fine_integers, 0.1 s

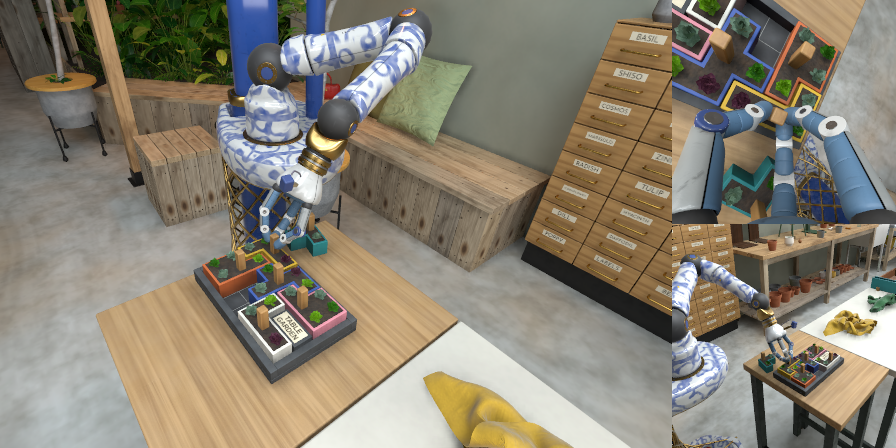R 447 -85 79, 18 -54 -82, -94 -34 2, 6, tips 0 -21 146, 5 3 146, -5 3 147. Base. Camera 1034 -193 522, -76 31 -57, 34 94 5
44662,-8460,7898,22116,-15399,6801,579,0,-2093,14597,546,319,14581,-457,295,14653,0,0,0

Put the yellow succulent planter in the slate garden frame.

44688,-8477,7462,22119,-15409,6816,1882,0,239,13377,-2042,-1171,12286,2350,-1353,12146,-3,-2,-3
